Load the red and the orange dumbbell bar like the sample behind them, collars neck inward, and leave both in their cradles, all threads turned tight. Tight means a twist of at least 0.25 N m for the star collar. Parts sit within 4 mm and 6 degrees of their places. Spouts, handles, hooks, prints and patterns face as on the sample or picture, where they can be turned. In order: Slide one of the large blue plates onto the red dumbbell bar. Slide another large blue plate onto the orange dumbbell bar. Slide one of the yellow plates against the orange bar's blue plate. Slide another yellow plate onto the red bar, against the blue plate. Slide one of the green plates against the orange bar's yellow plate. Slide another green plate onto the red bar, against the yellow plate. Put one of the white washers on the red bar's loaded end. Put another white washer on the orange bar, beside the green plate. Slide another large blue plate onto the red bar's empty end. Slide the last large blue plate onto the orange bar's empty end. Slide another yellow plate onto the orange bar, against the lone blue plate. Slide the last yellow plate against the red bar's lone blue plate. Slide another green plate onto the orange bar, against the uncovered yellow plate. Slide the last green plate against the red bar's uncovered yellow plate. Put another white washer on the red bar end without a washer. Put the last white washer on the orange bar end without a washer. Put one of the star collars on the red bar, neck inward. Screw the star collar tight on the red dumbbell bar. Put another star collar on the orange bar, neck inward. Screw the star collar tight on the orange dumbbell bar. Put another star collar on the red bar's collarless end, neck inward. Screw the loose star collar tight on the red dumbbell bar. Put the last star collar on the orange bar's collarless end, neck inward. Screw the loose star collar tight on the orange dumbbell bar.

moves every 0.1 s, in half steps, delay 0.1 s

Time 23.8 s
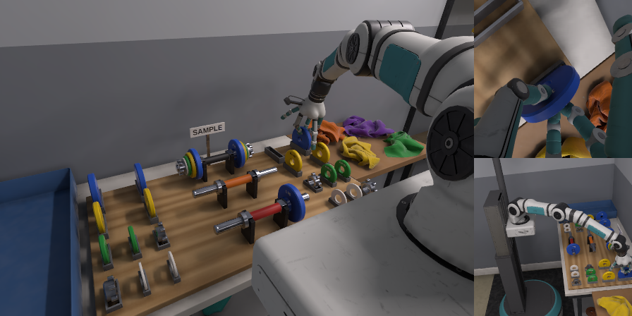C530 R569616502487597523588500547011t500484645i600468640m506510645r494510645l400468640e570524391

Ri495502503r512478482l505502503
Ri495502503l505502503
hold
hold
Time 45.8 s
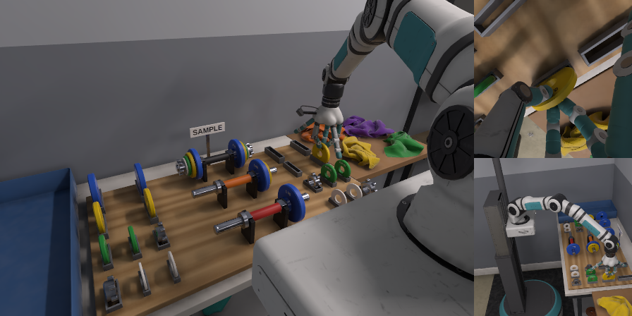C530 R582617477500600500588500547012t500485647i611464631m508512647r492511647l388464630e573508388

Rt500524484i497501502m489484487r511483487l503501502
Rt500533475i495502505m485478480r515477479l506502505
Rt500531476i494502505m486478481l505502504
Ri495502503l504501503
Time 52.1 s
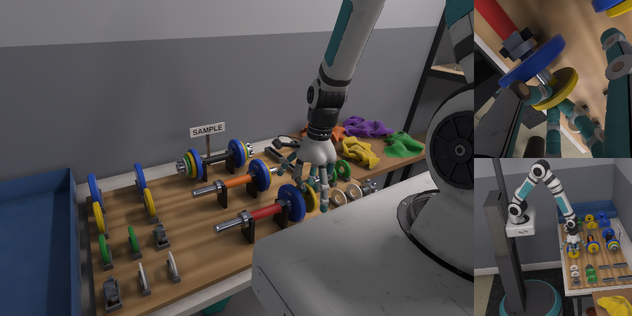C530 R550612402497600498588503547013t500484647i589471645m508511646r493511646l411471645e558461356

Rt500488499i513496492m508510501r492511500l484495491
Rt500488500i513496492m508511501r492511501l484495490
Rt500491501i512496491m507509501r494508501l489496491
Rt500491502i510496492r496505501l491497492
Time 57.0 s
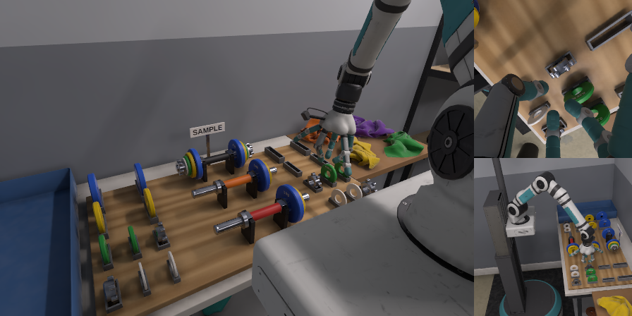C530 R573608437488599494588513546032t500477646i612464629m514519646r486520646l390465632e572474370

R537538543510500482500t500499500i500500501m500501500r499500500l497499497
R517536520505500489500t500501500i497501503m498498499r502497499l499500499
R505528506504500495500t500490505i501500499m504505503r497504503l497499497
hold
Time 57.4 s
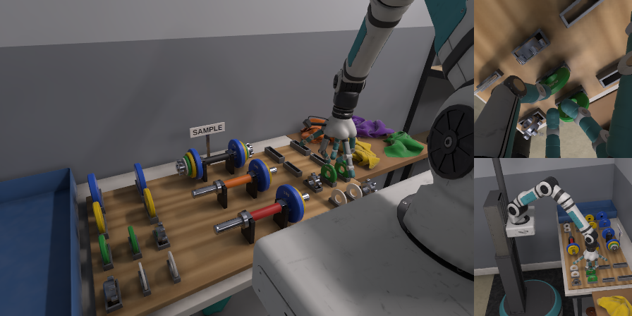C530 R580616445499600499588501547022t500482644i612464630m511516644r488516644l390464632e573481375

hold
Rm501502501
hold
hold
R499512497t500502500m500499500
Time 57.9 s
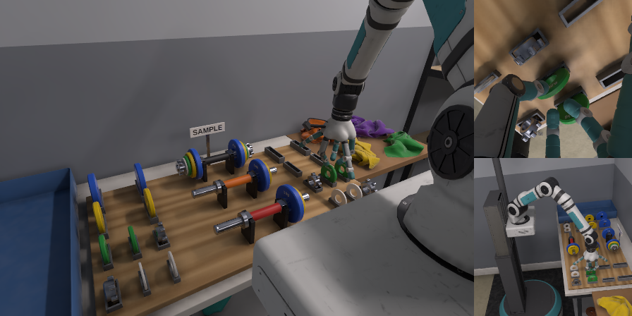C530 R580617445500600500588500547029t500477647i612464629m513518646r487518646l389464631e573482376

R499522496t500505500m498496500r502497500
R501522498
R501518498t500505500m497497500
R501512498t500505500m497496500r503497500
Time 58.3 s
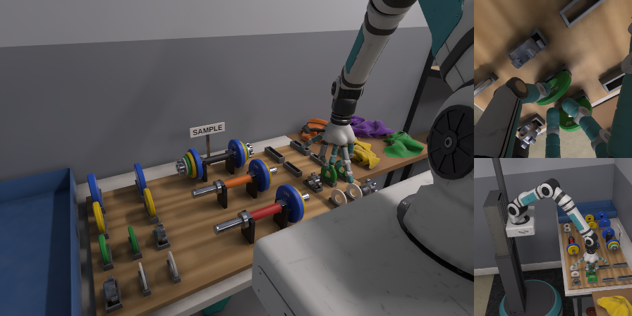C530 R580620445500600500588500547022t500482647i613464629m512516646r488516646l389464631e573484377

R501508498t500505500m497496500r502497500
R501504498t500505500m497496500r502497500
Rt500505500m497496500r503496500
Rt500501500m497496500
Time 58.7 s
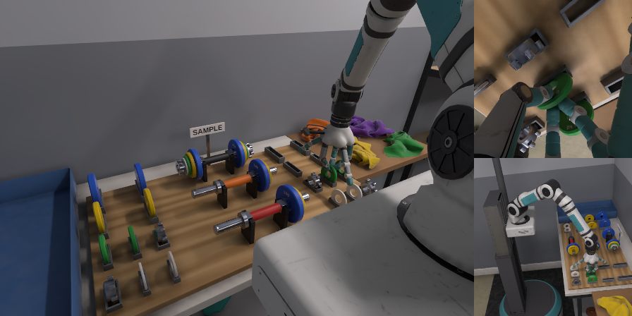C530 R580622445500600500588500547013t500487647i613464629m509512647r490513646l389464631e573485378

Rt500500499m500500499r503496500
Rt500508496m496495497r503496498l499500499
Rt500521487i496501503m491486490r508488491l501500501
Rt500530478i494502505m485479483r513481483l504501504
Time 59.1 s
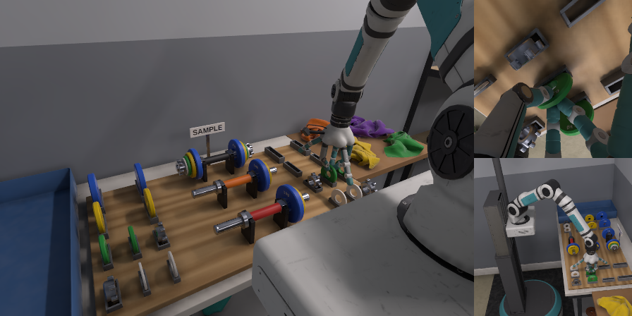C530 R580622445500600500588500547010t500488647i612464629m507511647r493511647l389464631e573485378

Rt500531475i494502505m485476479r515478480l507502505
Rt500530476i494502505m485476480r514478481l507502506
R501496498i494502505m486476480l506502505
R501486498i494502504r513478482l506502504
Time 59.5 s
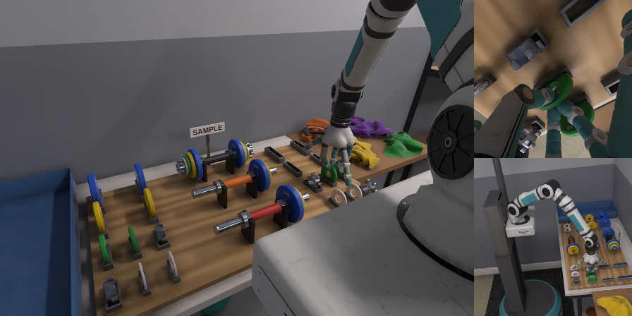C530 R580622445500600500588500547007t500490646i606466635m506510646r494510645l395466636e573485378

R499470497i494502504l504501503
R494454498i493502504
R484440497i493502504m487476481r512478482l504501502
R456440493i494502504l501501501
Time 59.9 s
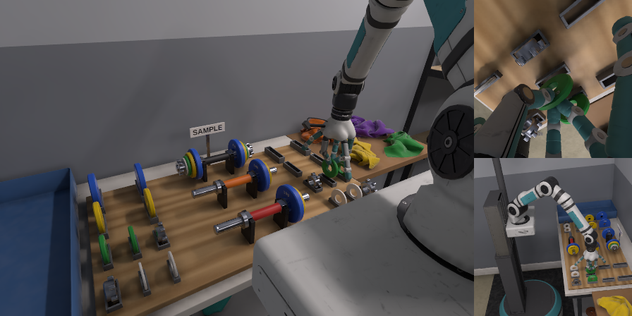C530 R580614445500600500588500547007t500490646i598468640m506510646r494510645l399467639e572481375

R428448488
R409466484i495501503l502501501
R398482483i495502503l501500500
R397496483
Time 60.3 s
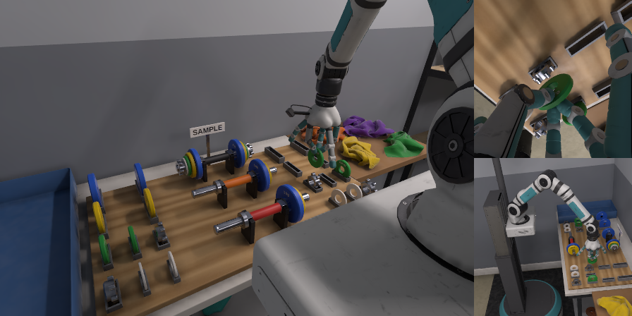C530 R563605443500600500588500547007t500490646i593470643m506510646r494510645l402469641e565473370

R400508484l502500501
R408522486m488475481l504501502
R423534486
R455538490
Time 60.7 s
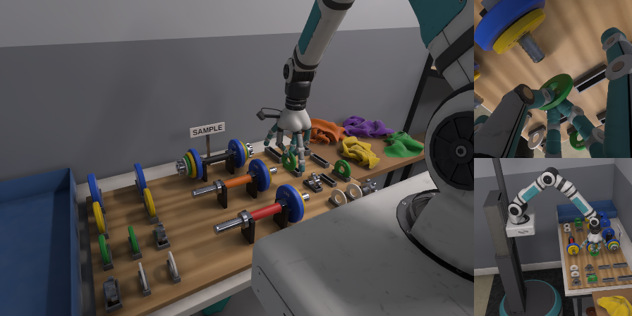C530 R541608440500600500588500547007t500490646i589471645m506510646r494510645l405469643e554474369

R482532497r511477482l503501502
R498520499
hold
hold
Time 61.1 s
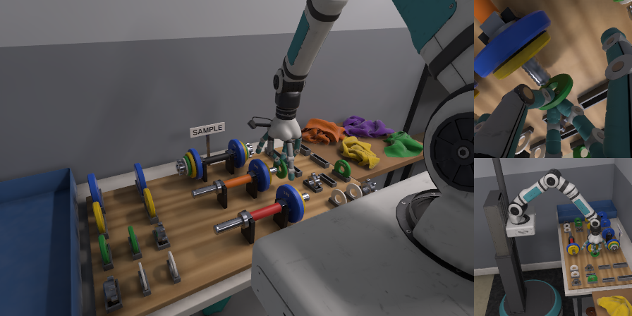C530 R537614439500600500588500547007t500490646i589471645m506510646r494510645l408470644e551477372

Rm489475481l500500499
R501500498
R495500494
R490500491499500502500l502501501
R490500493
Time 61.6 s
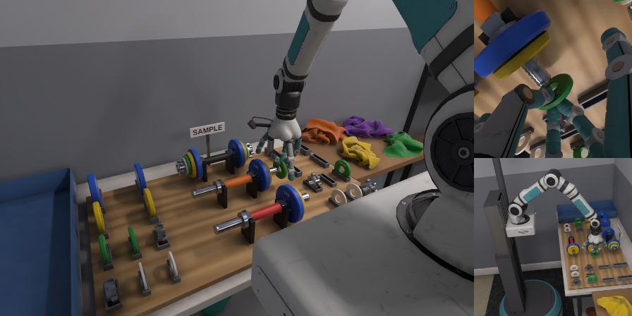C530 R537614439500600500588500547007t500490646i589471645m506510646r494510645l409470644e550477371

R492500493
R492500493
R492500493r510476481
R491500495499500504500
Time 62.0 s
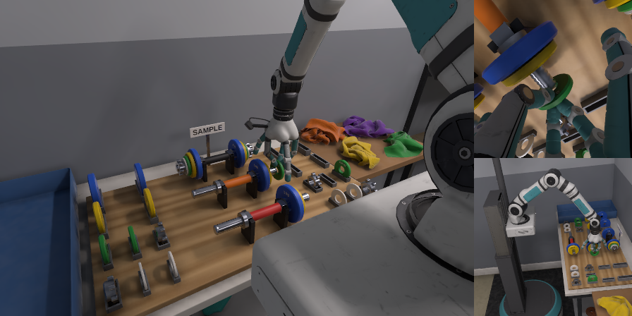C530 R534614437499600500588501547007t500490646i589471645m506510646r494510645l411471645e549477371

R491500495496500507500
R494500494495500509500m490474481
R494500494495500509500
hold
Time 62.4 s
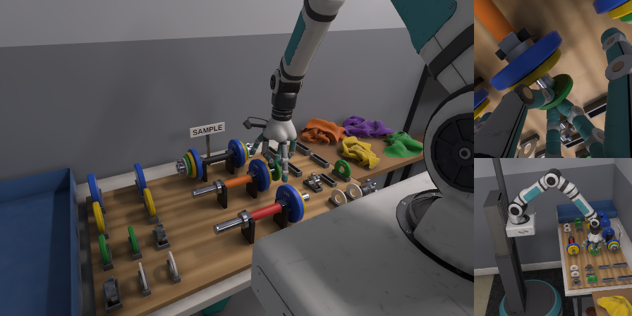C530 R532614436495600497588506547007t500490646i589471645m506510646r493510645l411471645e550477371

hold
R501500498499500502500
hold
hold
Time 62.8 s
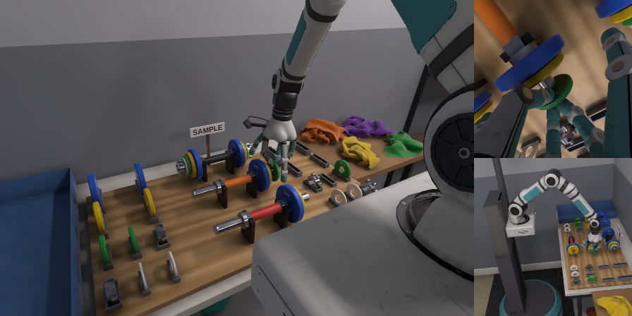C530 R531614436492600496588509546006t500490646i589471645m506510646r494510645l411471645e550478372

Rt500523483m492480486r509483487
R503500499t500508495m497493496r503493496
Rt500499500m500501500r499500500
Rr499501500
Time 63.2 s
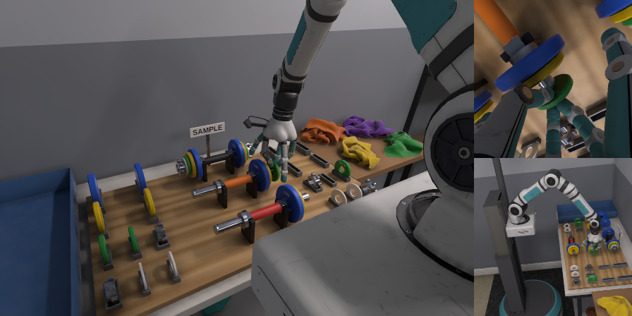C530 R531614436492600496588509546008t500488647i589471645m506510646r493510645l411471645e550478372

R503502499t500500499m501501500
Rr500501500
Rt500499499m502502500r499502500
R503500499499500502500t500493500i508497496m505506500r495506500l492497496
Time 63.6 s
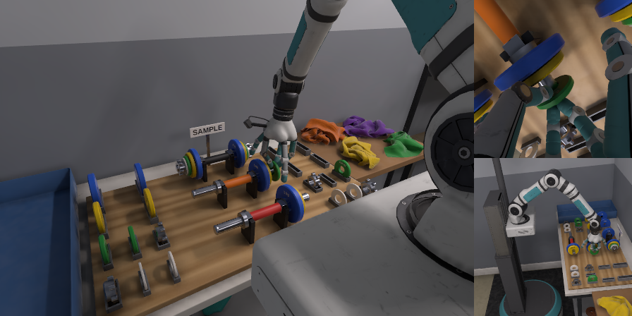C530 R532614436492600496588509546012t500486647i589471645m507512646r492512646l411471645e550478372

R504500499493500515500t500488499i513495492m508510499r492510500l485495491
R506500502485500527500t500487500i516494489m508510500r492511501l482494488
R508498502482500532500t500488500i515495489m508510501r492511501l485495489
R506496502483500535500t500488501i511497491m506508501r494508501l490497492
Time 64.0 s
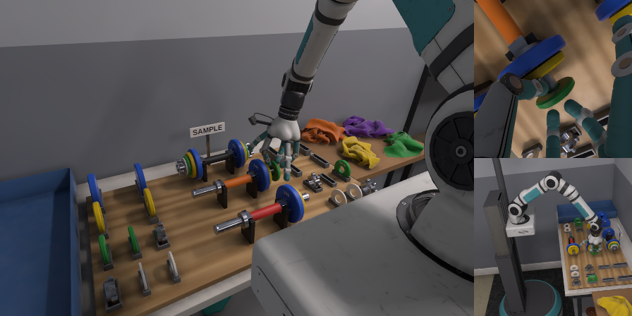C530 R532613436479597489586524545035t500475646i602467637m515521646r485521646l396466637e554479374

R506496502483500535500t500491501i508498494l494498495
R506496502481500534500t500493501r498502500l496499497
R504496501481500534500t500495501m501501500
R504496499483500535500t500499500
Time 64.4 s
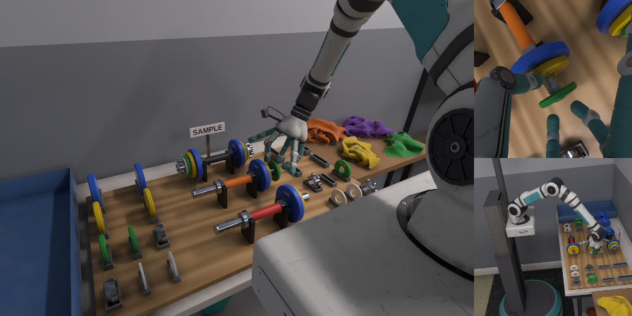C530 R532612437455586476576551540052t500465647i613464629m519527647r480527647l388464630e561486379

R506496500483500535500t500502500
R504496499482500532500t500503500
R497498497490500520500
R488500492i500500499
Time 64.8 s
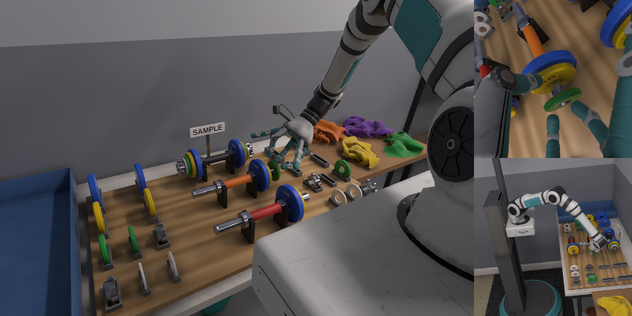C530 R533610437436569466561572532051t500466647i613464630m519527647r480527647l387464629e568497384

R479500487
R476502484500500500500
R476502484i504499496
R479502487i504498496r500499500
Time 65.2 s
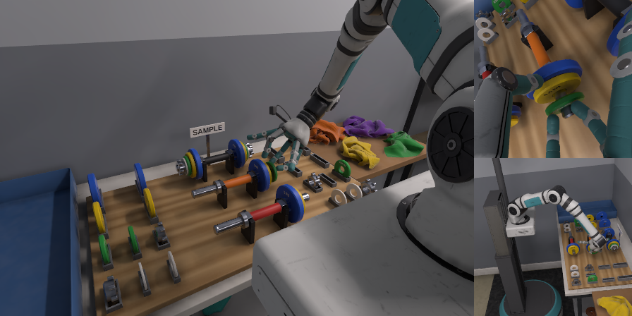C530 R528610434435568466560573532051t500467647i609465633m520527647r480527647l387464629e567497384

R483502488
R488500490
R494500494
hold
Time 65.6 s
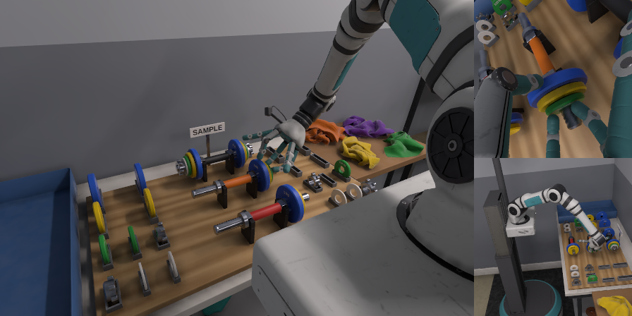C530 R525610433435568466560573532052t500467647i611464631m520528647r480528647l387464629e565495384

Rm500498500
hold
R499500497t500502500i501500499m500499500r500499500
R506492500500500500500t500505500
R520486504501500496500t500505500
R550488514505500489500t500505500
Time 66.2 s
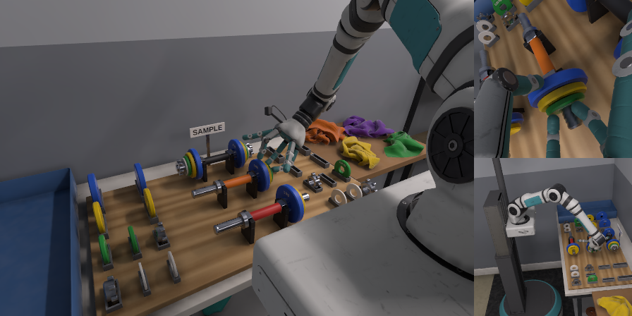C530 R525609433436568466560573532050t500469647i611464631m520528647r480528647l387464629e565495383

R581494521510500482500t500505500
R597496526514500475500t500501500m499499500r501499500
R602496528516500469500t500508496i501500499m495492497r505493497l501500501
R602498528519500466500t500502500i503499497m499498500r501499500l500500499
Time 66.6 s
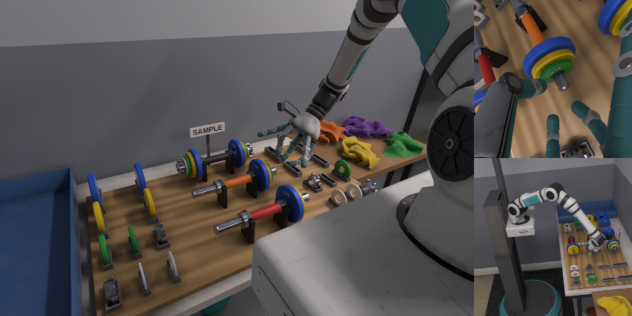C530 R541608437445578471569562537046t500474647i610464632m520527647r480527647l387464629e570491381

R600500529520500464500i503499497m498497500r502497500
R601500527520500462500t500499502m499498501r501498501
R601502527520500462500m498497501
R601506527520500462500m497496500r503496500
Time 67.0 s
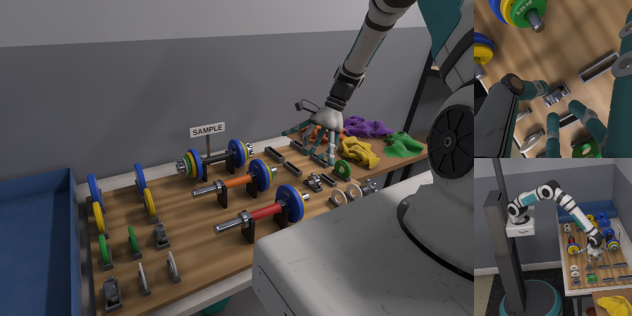C530 R564608444468593483582537544038t500477647i610464632m517523646r483524646l391465632e574485377

R601512527520500464500m497496500r503496500
R594522527516500469500t500509496i501500499m495493496r505494497l497499497
R583532524512500476500t500518490i499500501m491487492r509488492l500499500
R554536515509500484500t500498500i504499497m500500501r500500501l496499496
